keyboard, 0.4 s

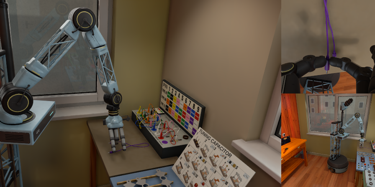R -92 816 1295, 10 99 -13, 31 -16 -94, 5, tips 0 -16 158, 30 106 171, 0 12 160, -30 106 171. Base. Camera 1631, 3 35 94, 100 -8 0

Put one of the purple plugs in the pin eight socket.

> d24 r12 i9 q1 l4 x5 thumb 0 2 -1 index 0 -3 2 middle 0 -2 -1 ring 0 -2 2
